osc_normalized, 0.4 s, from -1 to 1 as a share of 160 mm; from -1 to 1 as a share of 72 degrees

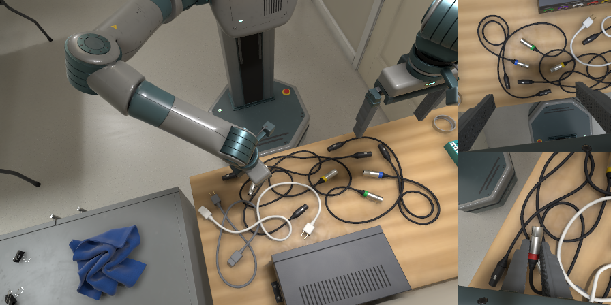R 607 -154 62, -14 17 -98, 93 36 -7, 17. L 668 133 286, 0 0 -100, 0 -100 0, 128. Camera 938 -221 848, -47 0 -88, 24 96 -12

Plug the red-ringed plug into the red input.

[0.106, 0.173, 0.003, -0.008, 0.130, -0.323, 1.00, 0.000, 0.003, 0.000, 0.000, 0.000, 0.000, -1.00]
